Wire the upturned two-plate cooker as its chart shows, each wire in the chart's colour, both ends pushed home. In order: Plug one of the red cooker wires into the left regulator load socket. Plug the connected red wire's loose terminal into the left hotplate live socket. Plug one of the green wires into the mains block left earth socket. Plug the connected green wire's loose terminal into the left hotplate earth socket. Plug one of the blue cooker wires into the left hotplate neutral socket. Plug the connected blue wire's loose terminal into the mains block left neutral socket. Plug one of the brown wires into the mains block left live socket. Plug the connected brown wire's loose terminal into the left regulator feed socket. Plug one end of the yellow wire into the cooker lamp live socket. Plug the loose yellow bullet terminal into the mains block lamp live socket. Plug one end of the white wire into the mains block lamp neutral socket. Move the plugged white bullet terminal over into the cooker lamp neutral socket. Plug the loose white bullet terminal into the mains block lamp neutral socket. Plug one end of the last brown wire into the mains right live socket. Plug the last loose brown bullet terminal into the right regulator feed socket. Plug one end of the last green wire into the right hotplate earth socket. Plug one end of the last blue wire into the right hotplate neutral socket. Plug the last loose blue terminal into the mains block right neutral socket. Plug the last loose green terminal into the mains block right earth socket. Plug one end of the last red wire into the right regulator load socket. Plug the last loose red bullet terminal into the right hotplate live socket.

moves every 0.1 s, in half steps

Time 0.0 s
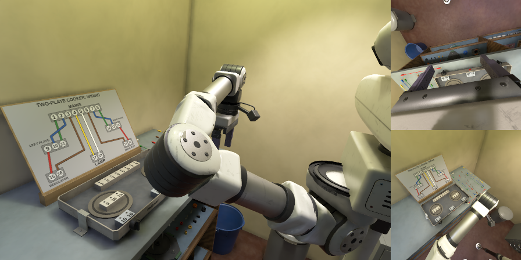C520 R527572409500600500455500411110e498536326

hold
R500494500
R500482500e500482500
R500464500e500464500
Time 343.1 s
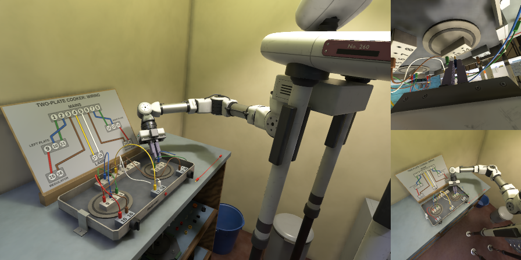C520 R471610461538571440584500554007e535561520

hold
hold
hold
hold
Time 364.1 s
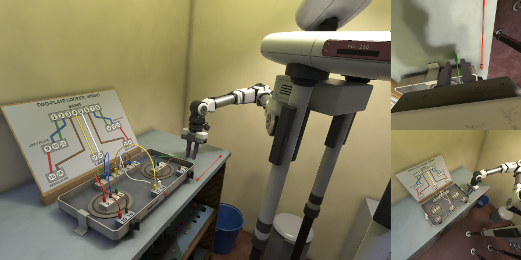C520 R505617482493599485589500454022e587545535

hold
R500512498
R499524496
R497534495
R497534495502500500500
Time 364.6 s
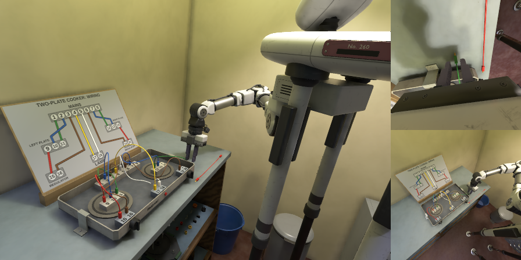C520 R505621481493599485589500454022e586547536

R499530496
R499520496
R498510498
hold
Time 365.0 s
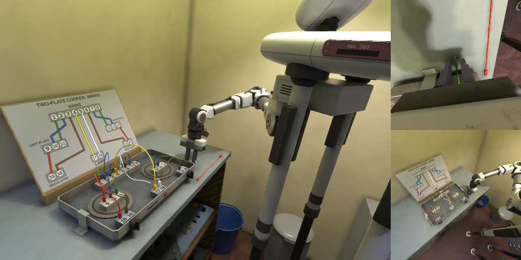C520 R505625481492599486589500454022e584550536

hold
R500500500500500500478
hold
hold
hold
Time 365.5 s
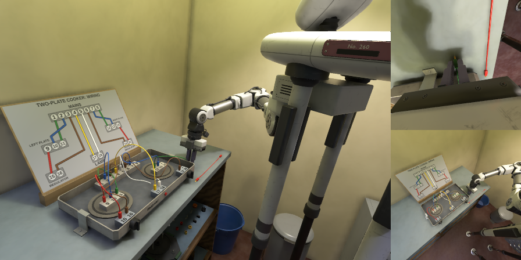C520 R505626481492599486589500454008e584550536

hold
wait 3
R500478500e498482498
R498456498
R497440495
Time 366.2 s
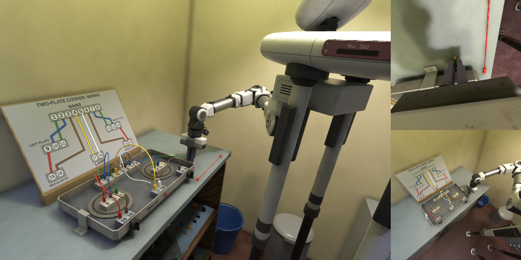C520 R505621481492599486589500454007e584547536

R493436493498498500500
R488434489496496499500
R482434486492492498500e486478497
R471430480488486498500e472480497
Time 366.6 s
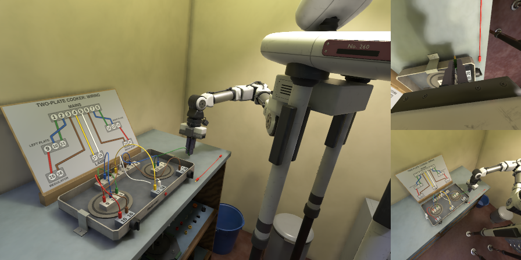C520 R502609479493598483590499456007e583542535

R460420478484480497500e458486496
R450410472482476498500e442492493
R445406469478474498500e436494492
R439410468476474499500e431502490
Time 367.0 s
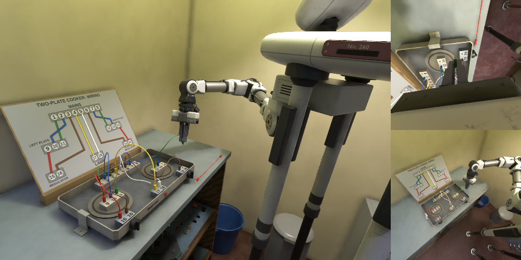C520 R493591473499596471596493471007e573540534

R431416468475472501500e421508487
R421430468473472503500e410514480
R410444470473472503500e399520472
R401462473471472504500e395528465
